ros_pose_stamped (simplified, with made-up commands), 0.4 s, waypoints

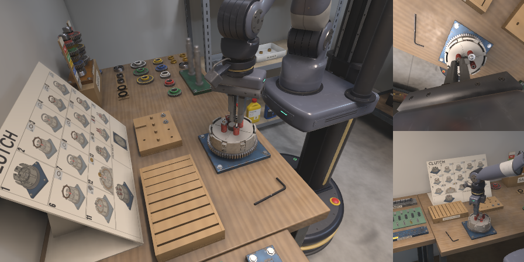R 419 209 1006, 0 0 -100, 71 -71 0, 9. Base. Camera 635 631 1344, -20 -75 -63, -95 31 -8
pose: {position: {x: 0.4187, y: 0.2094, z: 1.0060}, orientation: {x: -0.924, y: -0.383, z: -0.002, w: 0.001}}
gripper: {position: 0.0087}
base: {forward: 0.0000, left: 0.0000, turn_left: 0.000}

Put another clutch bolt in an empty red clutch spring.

pose: {position: {x: 0.4182, y: 0.2095, z: 0.9982}, orientation: {x: -0.924, y: -0.383, z: -0.002, w: 0.001}}
gripper: {position: 0.0000}
base: {forward: 0.0000, left: -0.0001, turn_left: 0.000}
